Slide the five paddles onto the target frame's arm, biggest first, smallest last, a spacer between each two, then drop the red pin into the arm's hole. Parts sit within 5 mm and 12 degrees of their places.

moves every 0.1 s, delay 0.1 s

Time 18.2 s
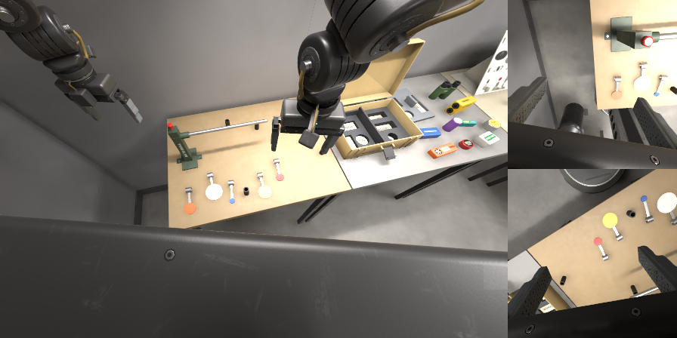C562 R528593311500600500400500508110e580488304 L405600343500600500600500492110e376499297

hold
R500497500 L500497500
R500490500e500490499 L500490500e500490500
R500481500e500482500 L500481500e500481500
R500475499e500476500 L500475499e500475500
R500476499e500477500 L500475499e500476500
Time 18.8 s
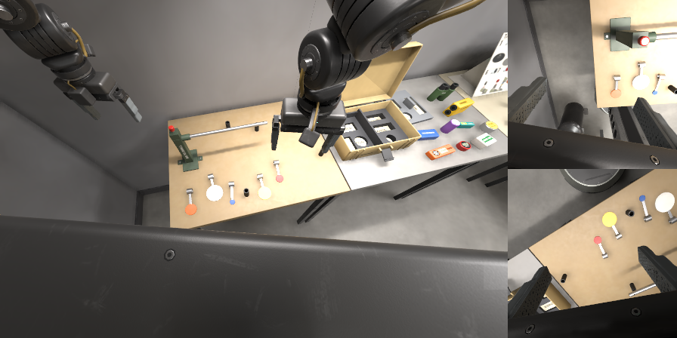C562 R528592311500600500400500508110e580489303 L405599343500600500600500492110e376500296

R500480499e499479501 L500480499e500479501
R500488500e499487502 L500488500e500487502
hold
hold
hold
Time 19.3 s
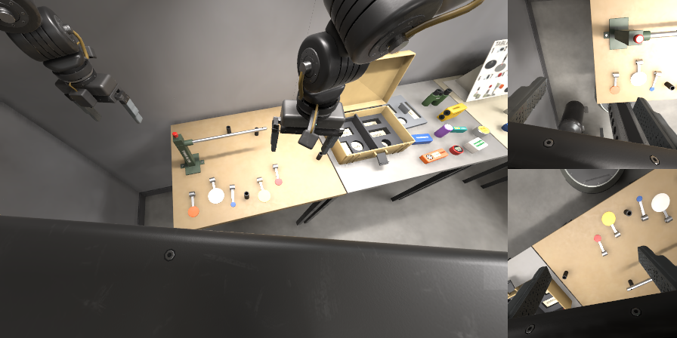C562 R528593311500600500400500508110e580488304 L405600343500600500600500492110e376499297

hold
hold
B500500502
B500500509
B500500522
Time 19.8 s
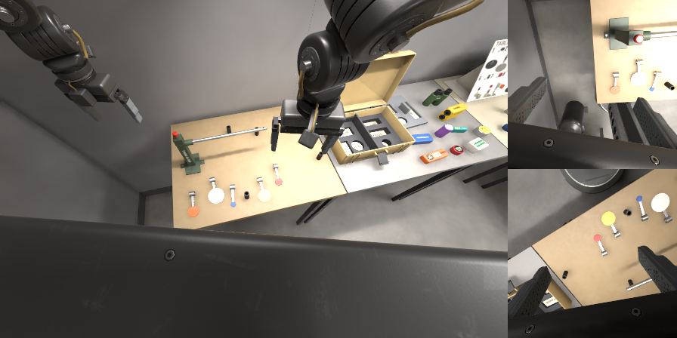C562 R528593311500600500400500508110e580488304 L405599343500600500600500492110e376499297

B500500537
L498500499 B500500551
R497499499 L497500498 B500500561
L497500498 B500500570
B500500574
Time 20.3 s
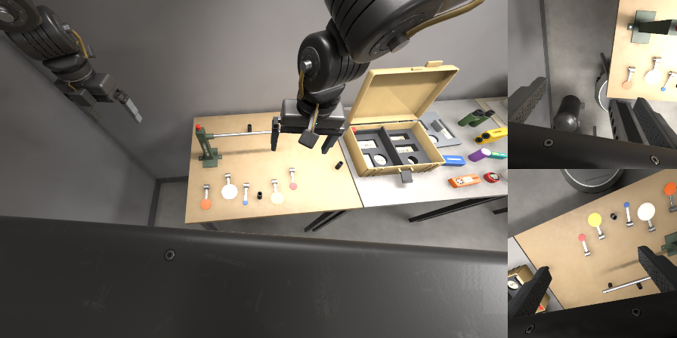C562 R528593311500600500400500508110e582488302 L404599343500600500600500492110e377499300

R500500500 B500500576
R500500500 B500500576
B500500572
B500500565
B500500556
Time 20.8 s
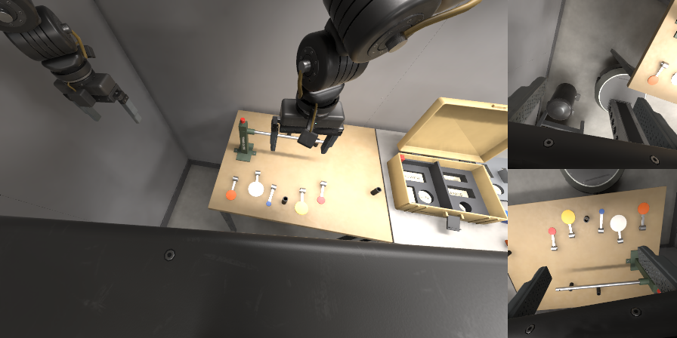C562 R528593312500600500400500508110e582488302 L404600343500600500600500492110e377499299

R502500499 B500500547
B500500533
B500500518
L503499501
R503500500
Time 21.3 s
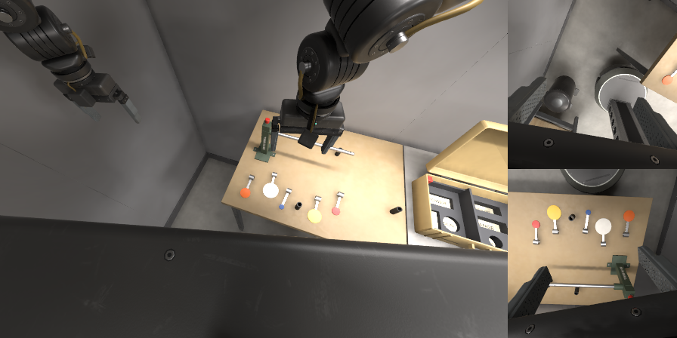C562 R528593311501600500400501508110e581488304 L404600343500600500600500492110e376499297

L503500501
R501500500 L501500500
hold
hold
R499503501500504500460
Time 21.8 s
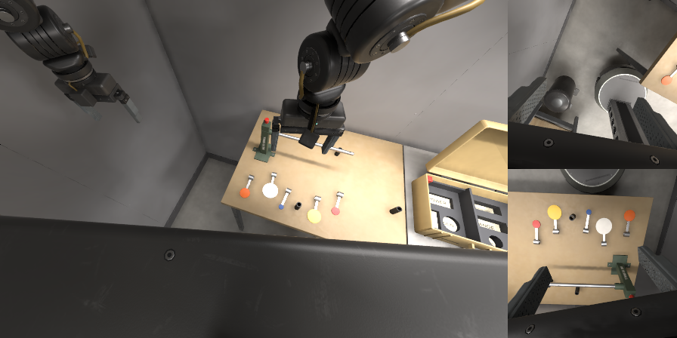C562 R528593311500600500400500508110e580488304 L405599343500600500600500492110e376499297

R500508502500509500460
R500517505500519500460
R499524508500528500460
R497529510500533500460
R497530510501534500465e490522516
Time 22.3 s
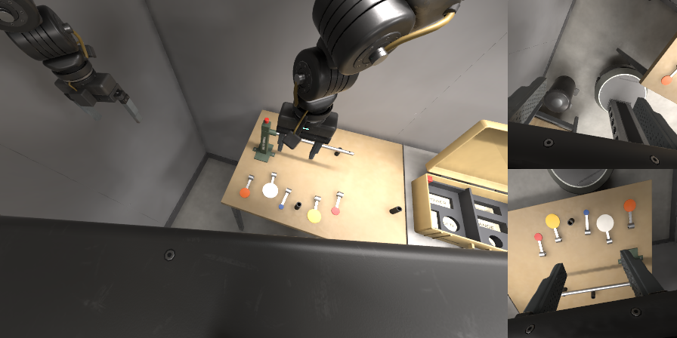C562 R528600314500600500407500536062e579493308 L405599343500600500600500492110e375499297

R497530510501534500500
R498529509501533500500
R498529509500534500500
R499529509500534500500
R498529509501534501500
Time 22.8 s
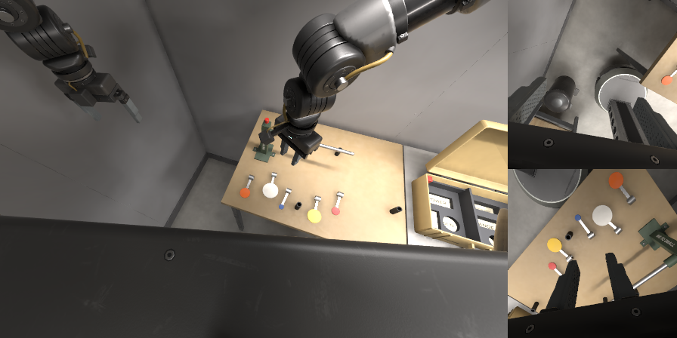C562 R527615319501600500442501582034e575505316 L405599343500600500600500492110e376499297

R498530509501533501500
R498530509501533500500e493525510
R498530509500534500500
R497529509500534500500
R498529509500534500500
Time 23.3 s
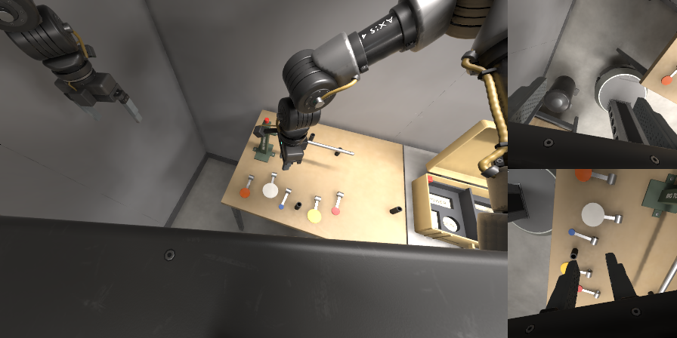C562 R526630323501600500497500600034e572519322 L405599343500600500600500492110e376499297

R499529509501534500500
R499530509501533501500
R498530508501533501500
R498530508500534500500
R498530508500534500500
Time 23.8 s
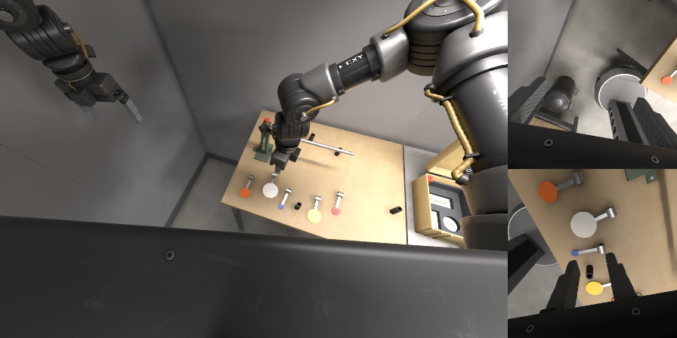C562 R525645328500600500552500585034e572534325 L405599343500600500600500492110e376499297

R498531508500534500500e497531502
R499532508501534500500e497530501 Le500501500
R499531508501534500500
R499531508501534500500
R499533507500534501500
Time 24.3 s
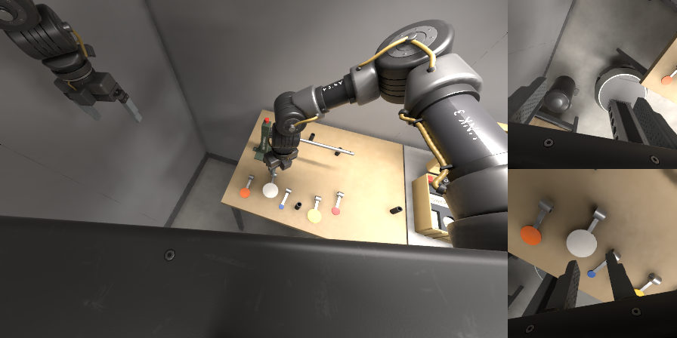C562 R524660332501600500591499542034e571550326 L405599343500600500600500492110e376499297

R498533507500533501500
R499535507500533500500
R499535506500531500500
R499533504500527500500
R499527503501519500500
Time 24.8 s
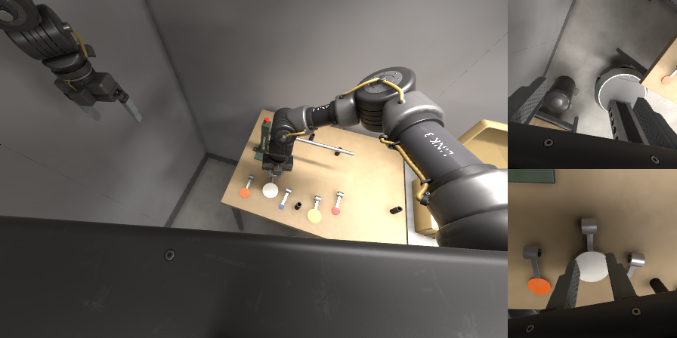C562 R523677335500600499599500487034e570568324 L405599343500600500600500492110e376499297

R499520502501511500500
R500511501
hold
R500500500500500500500
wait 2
R500506499
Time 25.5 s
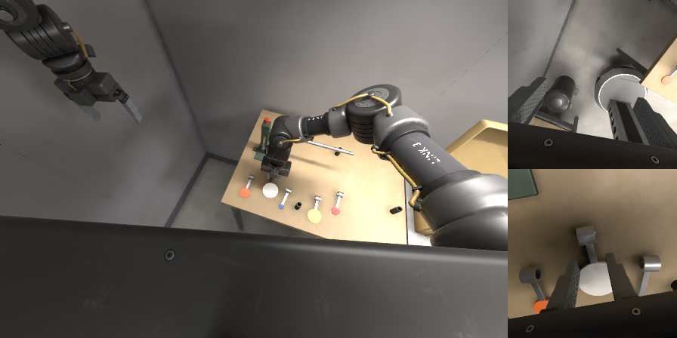C562 R523684336500600500596500473034e568576322 L405599343500600500600500492110e376499297

R500513499
R500517500
R500517501
R500515500
R500511499e500512495
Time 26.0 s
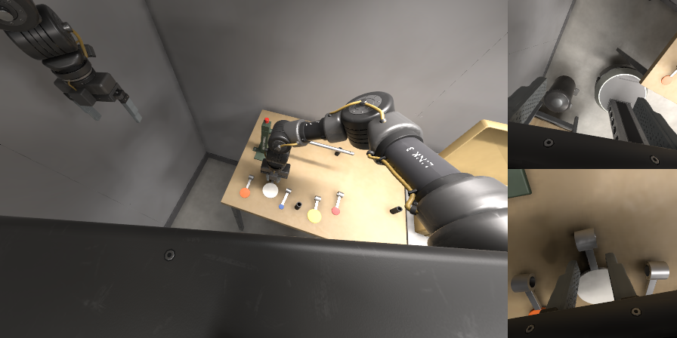C562 R523690336500600500596500473034e566580321 L405599343500600500600500492110e376499297

Re501509496
R501502500
hold
R500500500500500500466
hold
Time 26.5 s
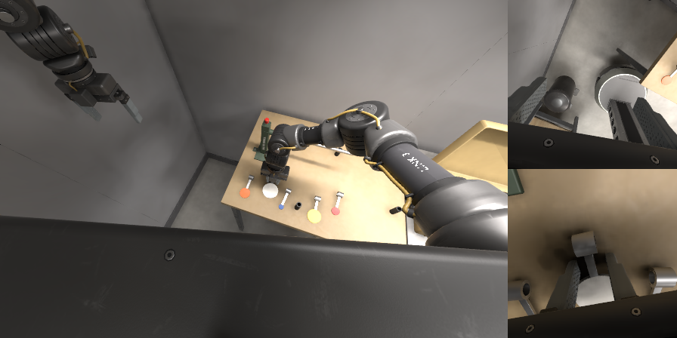C562 R523693336500600500596500473034e566584319 L405600343500600500600500492110e375499297

hold
hold
hold
hold
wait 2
R500490500
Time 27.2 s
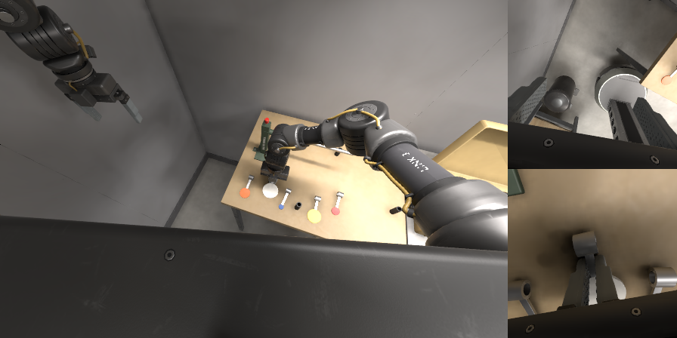C562 R523693336500600500596500473010e566584319 L405600343500600500600500492110e375499297

R501479500
R506473500503500502500
R514473499505500505500
R527475498510500508500
R539475499514500510500
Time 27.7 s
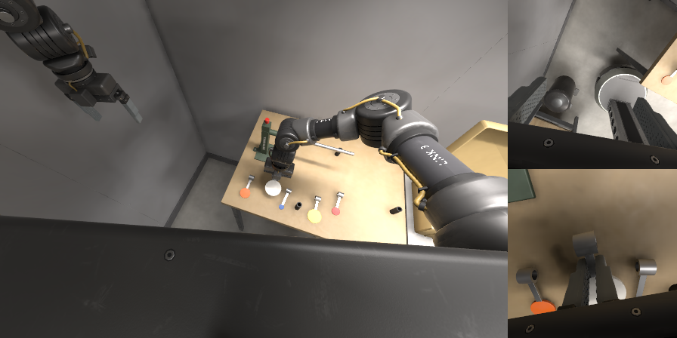C562 R526683336496600505596505473010e575578321 L405600343500600500600500492110e376499297

R548479497517501510500
R551481496518502510500e580491473
R553484495518504508500e577495465
R555486496518505506500
R558489497519506503500e573511442
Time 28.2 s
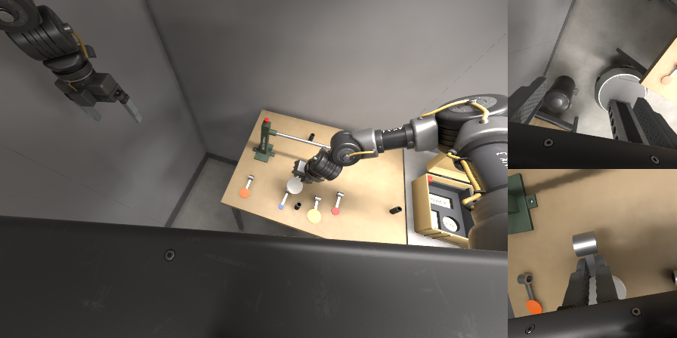C562 R550673334483592535593527475010e611572311 L405599343500600500600500492110e375499297

R561490497519507501500e566514435
R561491498518507497500
R560491500518507495500e540513442
R558491503517508491500e529515448
R557490506517508488500
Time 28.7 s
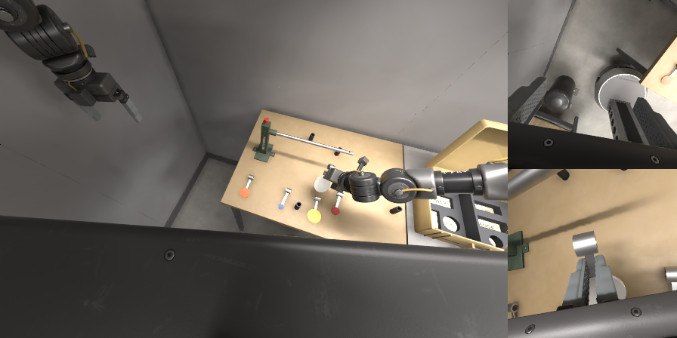C562 R579669333491577563591532473010e640577283 L405599343500600500600500492110e375499297

R553489509516507484500
R548488511515506481500
R539486515512506480500e493522494
R528486517510505480500e487525502
R513488516507503484500
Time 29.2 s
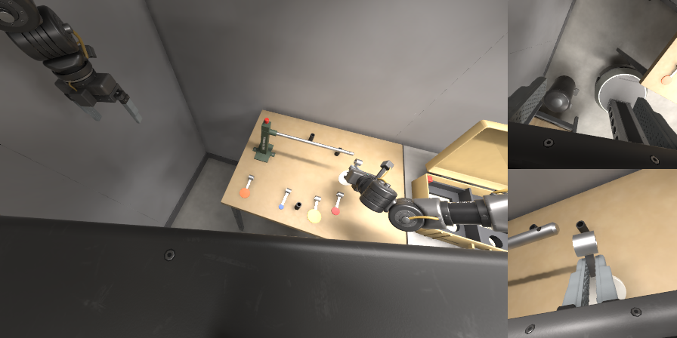C562 R603663338519559578594512468010e644584269 L405599343500600500600500492110e375499297

R502492513505501488500
R494495510
R492498506501500497500
hold
R498500501
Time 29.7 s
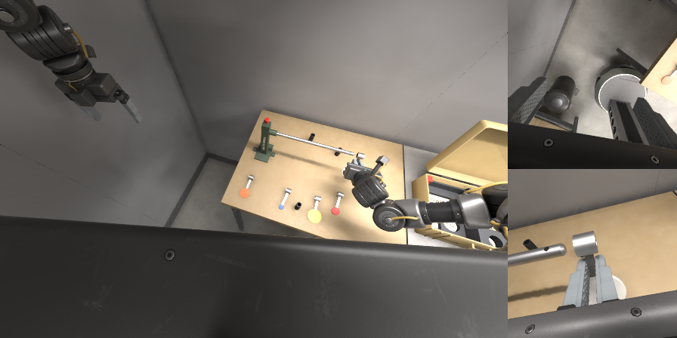C562 R604660342529552581594499466010e639592273 L405599343500600500600500492110e376499297

hold
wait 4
R499499500
hold
hold
hold
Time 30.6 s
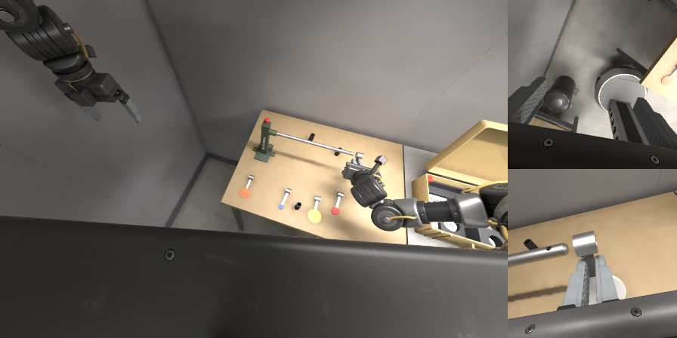C562 R604660343529551581594499467010e638592274 L405599343500600500600500492110e375499297

R494499501
R488500503e493509502
R485500504e491513502
R485500505e490514501
R481499507502500500500e484520503
R475499510504500499500e475528504
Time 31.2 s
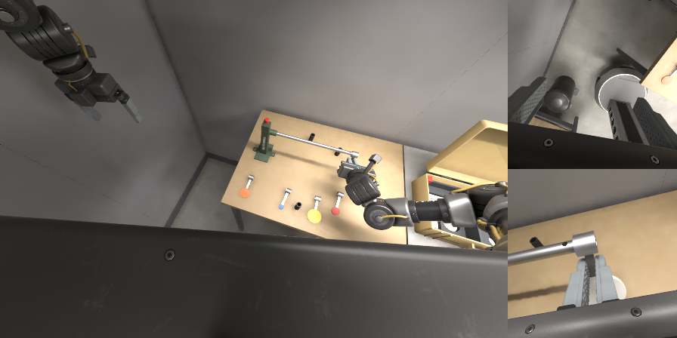C562 R599660344529552581594499467010e635596275 L405599343500600500600500492110e375499297

R464500514507500498500e462542501
R455500518508500497500e451554490
R450500519509500497500e443558482
R448500519509501497500e438552483
R447499520510501497500e436542489
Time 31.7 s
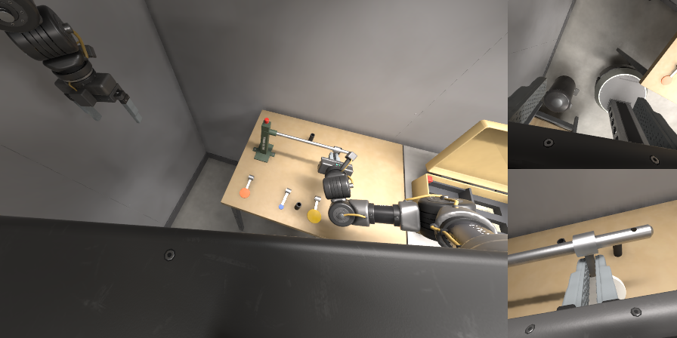C562 R581660352530542586594500467010e616617272 L405599343500600500600500492110e375499297

R446499521510500497500e434534491
R446499521510499496500e434528490
R447499520509499496500e433522490
R446499520509500497500e432514496
R447499520510500497500
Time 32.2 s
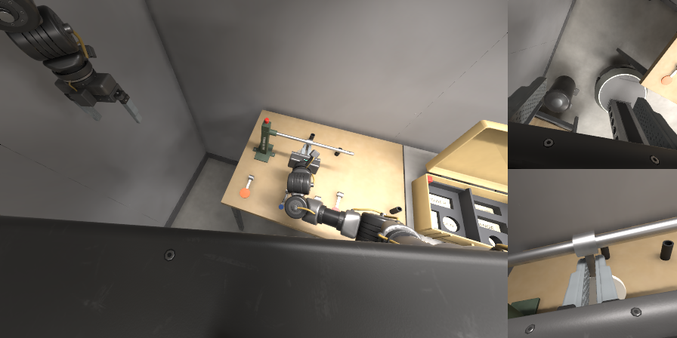C562 R555660362533526591594499466010e583633268 L405600343500600500600500492110e375499297

R450499519509499497500
R455499517508499498500
R464499513506499499500
R473499510504499499500
R483499506503499499500
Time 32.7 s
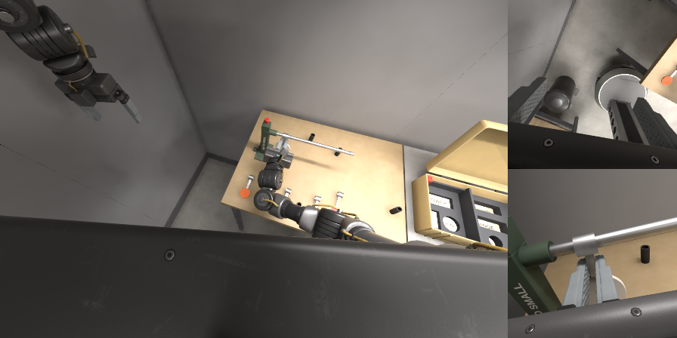C562 R533660371534512593594500466010e555633272 L405600343500600500600500492110e376499297

R490499503
R496500501e496497505
Re499498504
hold
hold
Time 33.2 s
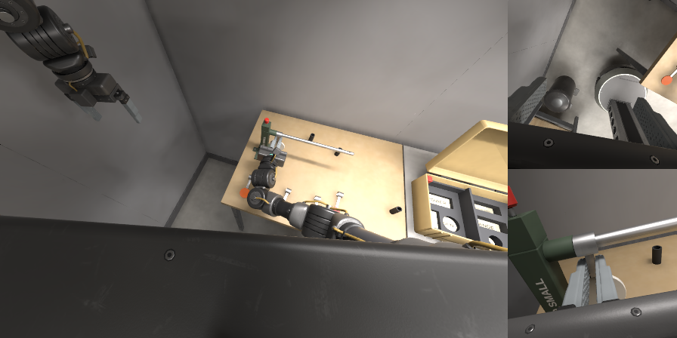C562 R528660373534509594594500466010e549631274 L405600343500600500600500492110e375499297

R499499500500500500514
hold
hold
hold
hold
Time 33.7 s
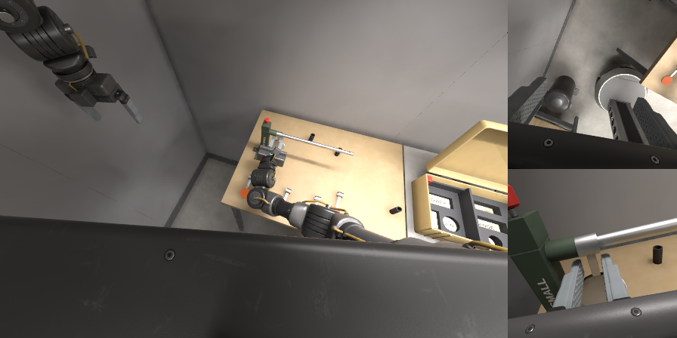C562 R528660374533509594594500466024e549631274 L405600343500600500600500492110e376499297

hold
hold
hold
R501501499
hold
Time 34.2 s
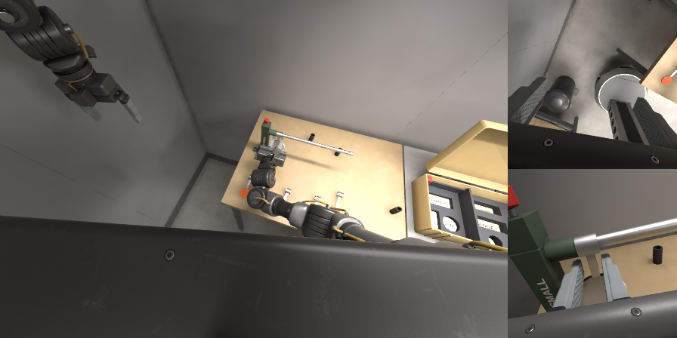C562 R528660374533509594594500466024e549631274 L405600343500600500600500492110e375499297

hold
hold
hold
R496498489500500500520
R493498478
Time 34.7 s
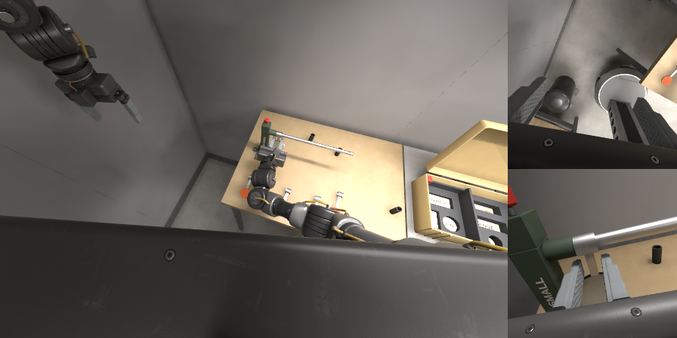C562 R529660373534509594594500466024e549631274 L405600343500600500600500492110e375499297

R493501468498497500500e513514477
R498506465497493500500e525518468
R505511460494487499500e547520461
R510515455491482499500
R514517450488479498500
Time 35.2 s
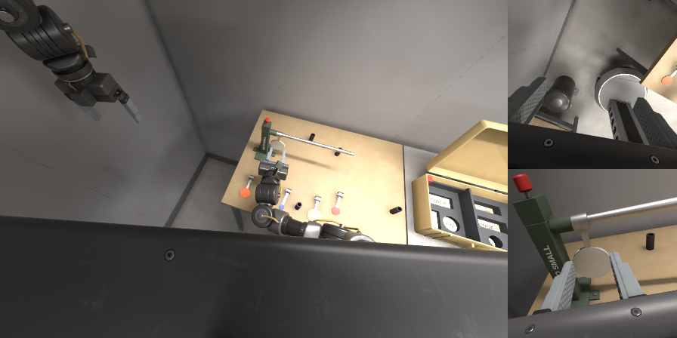C562 R528663356522515596598498478044e559637262 L405600343500600500600500492110e376499297

R515518446486477498500
R515518442484477497500e584487480
R517516440483477497500e583479485
R521514439482478496500e580471487
R525512439482480497500
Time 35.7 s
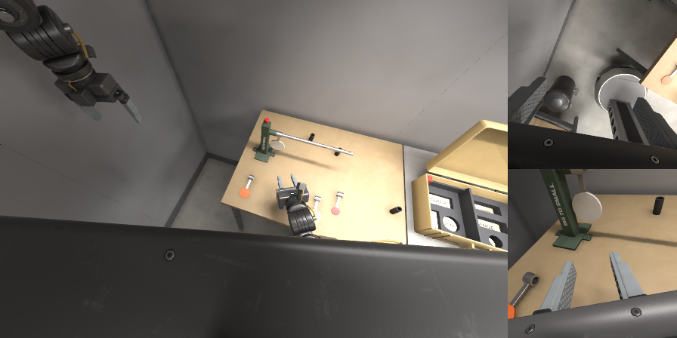C562 R534670329487540591598494517044e598635248 L405599343500600500600500492110e376499297

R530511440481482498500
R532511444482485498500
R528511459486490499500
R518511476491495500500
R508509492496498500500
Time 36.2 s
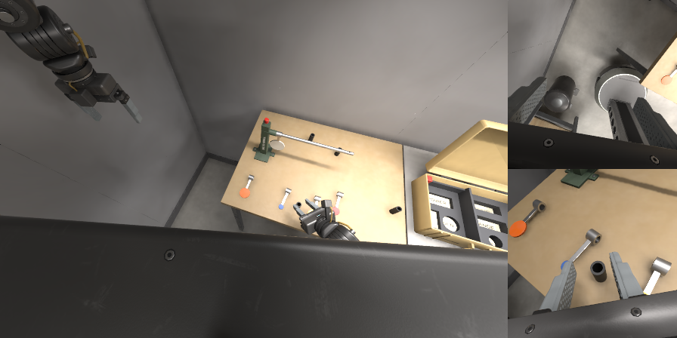C562 R547676303468562571591499541044e629617242 L405599343500600500600500492110e375499297

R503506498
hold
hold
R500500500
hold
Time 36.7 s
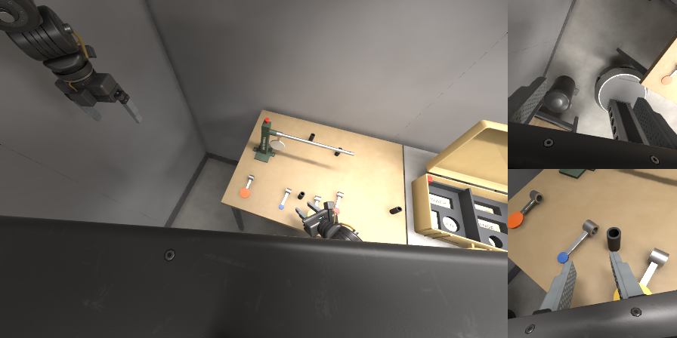C562 R549678302467564570590500543044e632615241 L405600343500600500600500492110e376499297

hold
hold
R504500510
R508500520
R511500527
R510501526e506489520
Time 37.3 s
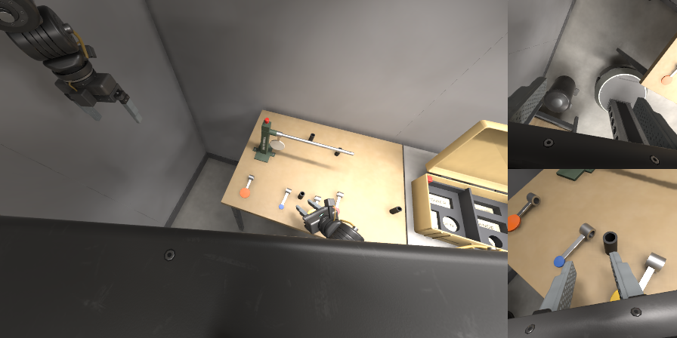C562 R550678306468564570591500542044e633614244 L405599343500600500600500492110e376499297

R506508523
R501515519
R497520514
R496519512
R496517509
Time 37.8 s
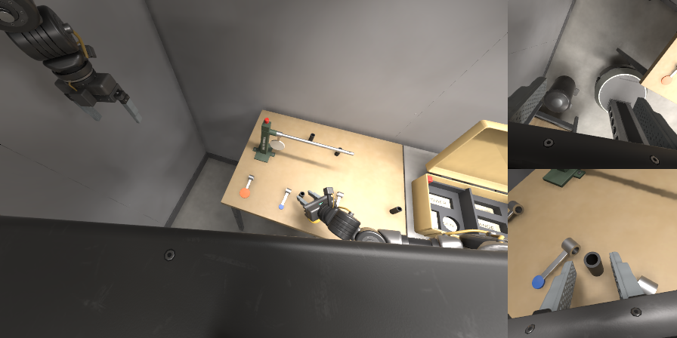C562 R552683316467564570591500543044e632612251 L405599343500600500600500492110e375499297

R497512507
R498506503
hold
hold
R500500499500500500460
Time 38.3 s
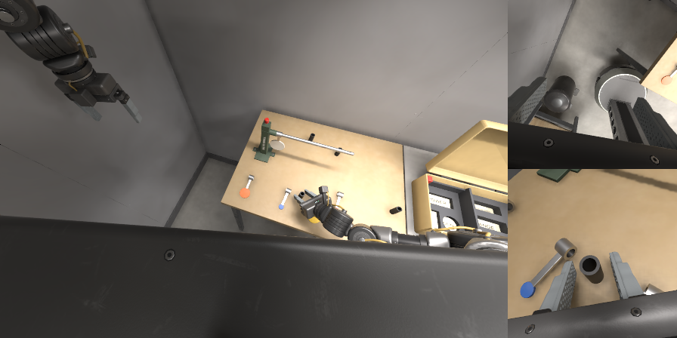C562 R551688319467564569590500543044e629615253 L405599343500600500600500492110e375499297

R500500500500500500460
R500500500500500500460
R500500500500500500470
hold
hold
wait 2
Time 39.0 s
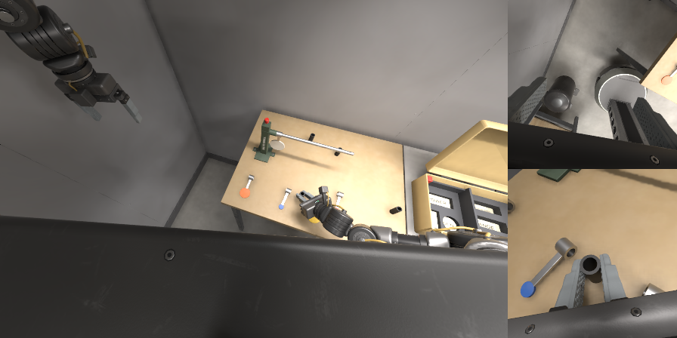C562 R551688319467564570590500543021e629615253 L405599343500600500600500492110e375499297

R500489500
R501478500500501501500
R506472503500504505500
R512473506500509510500
R522474511501514517500
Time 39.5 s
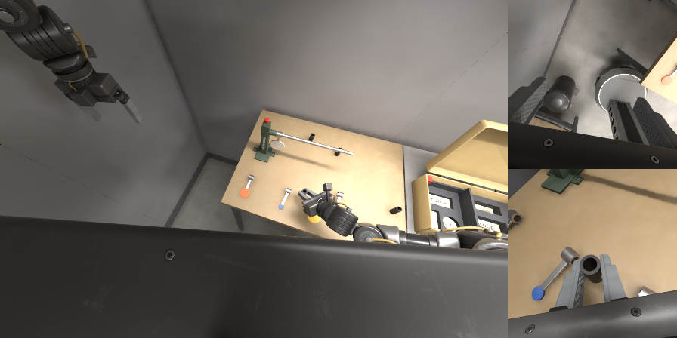C562 R552680319467563570592504539021e632612253 L405600343500600500600500492110e376499297

R532475514501518522500
R540477516502518526500
R543478517502518527500
R545480517501517528500e518478490
R546481518501516529500e516479492
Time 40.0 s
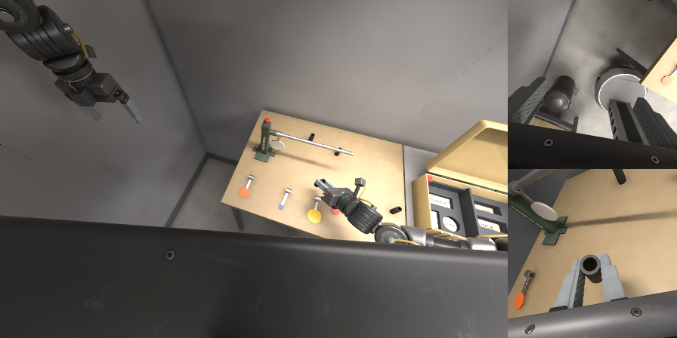C562 R570668326467548581591541513021e640604246 L405599343500600500600500492110e375499297

R546483518501513529500
R547484518501512530500
R546483518500511530500
R544484517500511531500
R543485517500510531500
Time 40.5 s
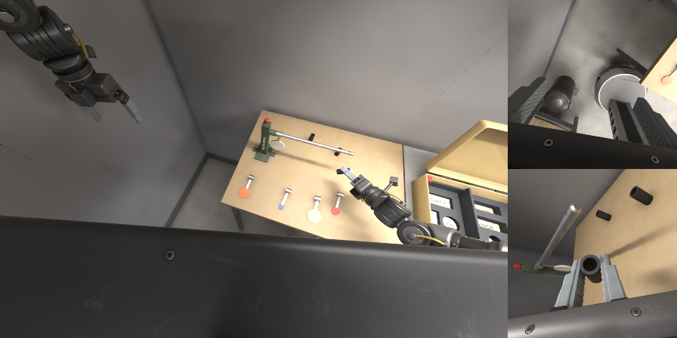C562 R592660335465530589560580496021e647595242 L405600343500600500600500492110e375499297

R539487516500508532500
R533486517500507532500
R526488516500505531500
R515491513500504525500
R505495510500502518500
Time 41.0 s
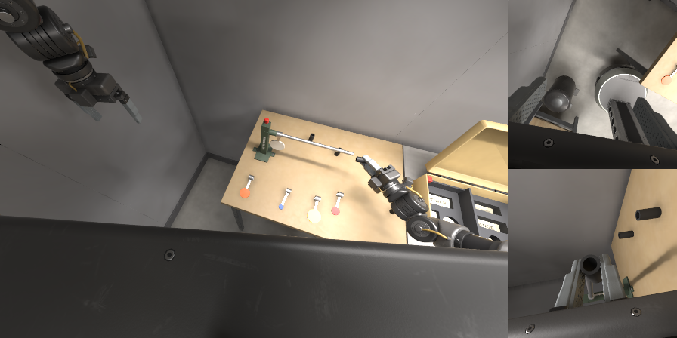C562 R609653343465511593511599492021e647596240 L405600343500600500600500492110e375499297

R496497507500502510500
R493498505500501505500
hold
hold
hold
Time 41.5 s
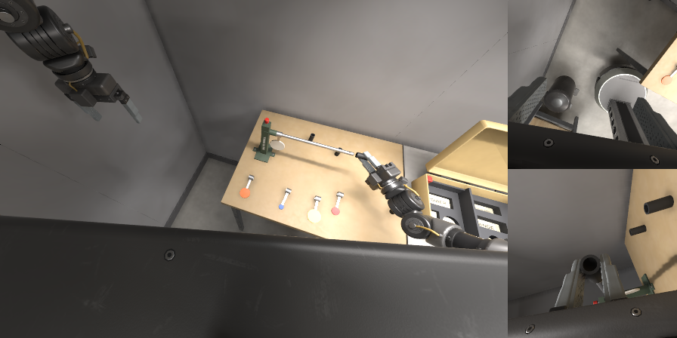C562 R608652346466506594497600492021e644600241 L405600343500600500600500492110e376499297

R495500501
R491500503
R487500504
R487500504
R485500505e497503508
R482500507
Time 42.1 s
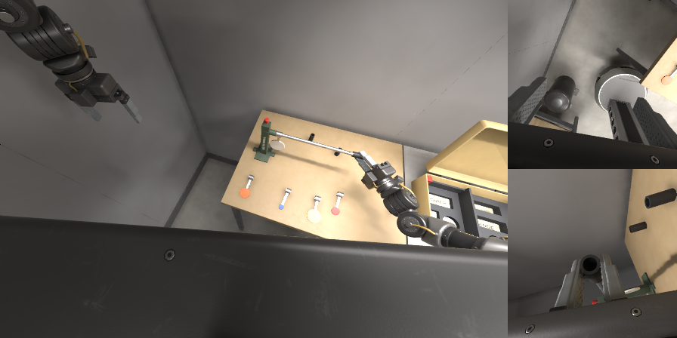C562 R604652347465506594497600492021e643601242 L405600343500600500600500492110e375499297

R476500508
R473500509
R476500508
R482500506
R491500503
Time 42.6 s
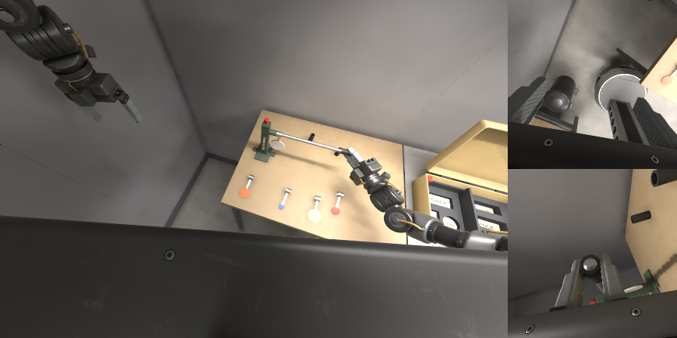C562 R593652351466506594497600492021e640605247 L405599343500600500600500492110e375499297

hold
hold
R500500500500499500514
hold
hold
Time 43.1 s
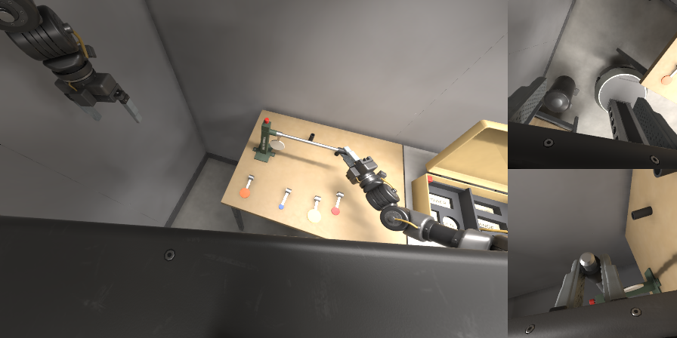C562 R591652352465506594497600492021e639605247 L405599343500600500600500492110e375499297

hold
hold
hold
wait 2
R499499488
R499498476499500500500
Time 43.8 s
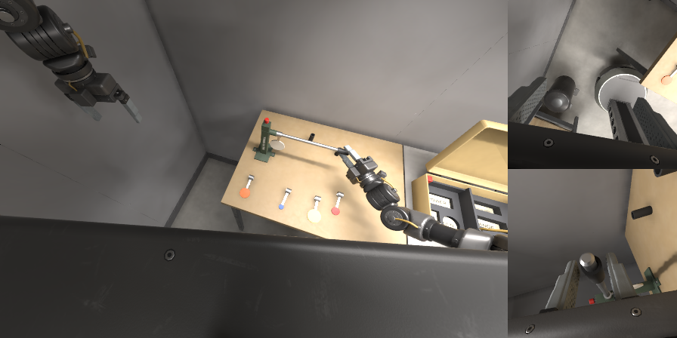C562 R591652352465506593497600492035e639605248 L405599343500600500600500492110e375499297

R498500464494498496500
R497501460489495492500
R494507462484492486500
R491514469481489482500
R488518474480487479500
